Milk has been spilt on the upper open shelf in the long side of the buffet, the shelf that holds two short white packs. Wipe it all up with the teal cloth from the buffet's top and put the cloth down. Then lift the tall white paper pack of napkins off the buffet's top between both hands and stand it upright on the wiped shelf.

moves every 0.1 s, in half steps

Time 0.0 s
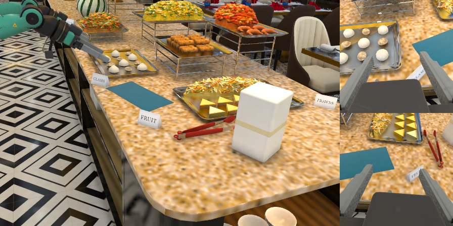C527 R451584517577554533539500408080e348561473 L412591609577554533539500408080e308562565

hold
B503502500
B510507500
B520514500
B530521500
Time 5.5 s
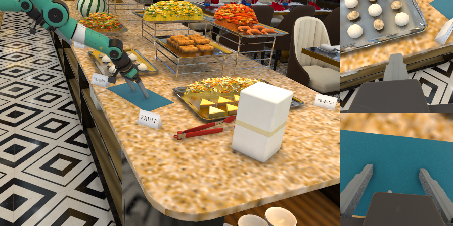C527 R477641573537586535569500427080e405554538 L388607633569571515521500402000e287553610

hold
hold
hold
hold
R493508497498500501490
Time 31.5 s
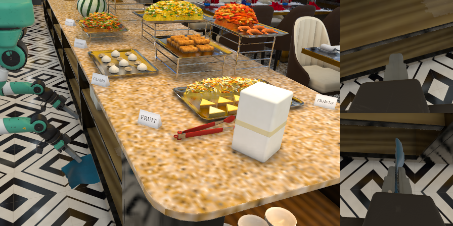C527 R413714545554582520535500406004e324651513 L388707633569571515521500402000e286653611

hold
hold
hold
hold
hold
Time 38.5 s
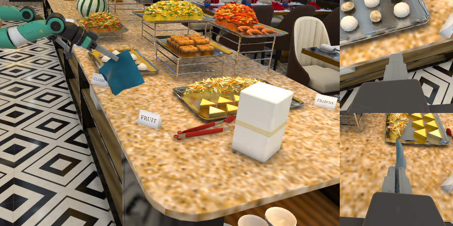C527 R458597555579555528533500406004e348574524 L388617633569571515521500402000e286564611

R634536545498484501500
R613556553495482510500
R573584562491482520500
R533604569487482528500
R493618571485482531500
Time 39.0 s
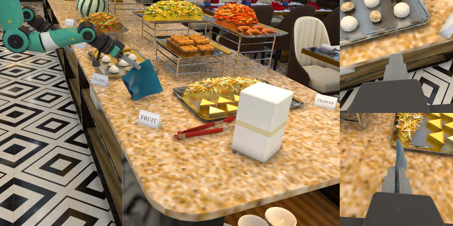C527 R476611566570563534544500410004e372576530 L388617633569571515521500402000e286564611

R471624569483482532500
R460620564483484532500
R459612558485486531500
R465594549485490529500
R472576537488494522500
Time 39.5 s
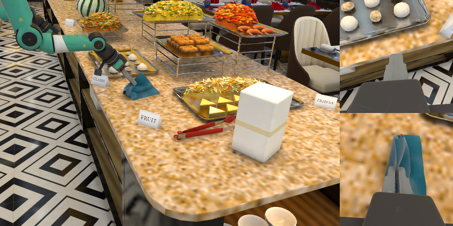C527 R469633578552579532553500415004e381574534 L388617633569571515521500402000e286564611

R481548522491498515500
hold
R495508503
hold
hold
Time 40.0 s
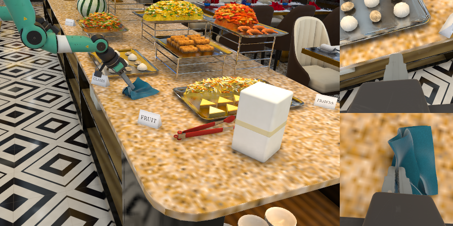C527 R467637580548583530553500415004e384573536 L388617633569571515521500402000e286564611

hold
hold
R500500500500500500524 L511498517501500497500
R500498500500500500540 L520496535501500494500
R500498500500500500540 L532492558502500489500
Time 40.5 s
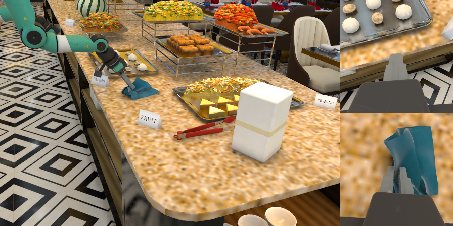C527 R467637580548583530553500415015e384573536 L390617636570570515521500402000e288564608

R500496500500500500540 L541488571503500486500
R500496500501500502534 L546486582505500485500
R500490500502500499500 L549484587506500484500
R497464499508500490500 L548484588506502484500
R492432498513500480500 L548484588506502484500
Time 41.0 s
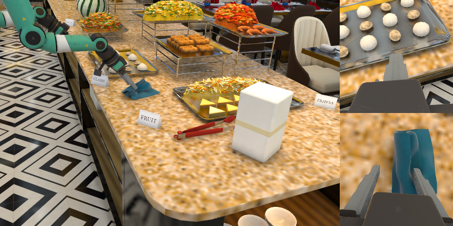C527 R467634580550581531553500415056e383574536 L399614652577561516520501402000e305570600

R480406494518498472500 L548484588505502482500
R467394490520494468494 L549484587505500482500
R452404485518492472500 L549484587505500482500
R442422488516488477485 L549486587506500484500
R431442511515490483500 L548486588505500485500
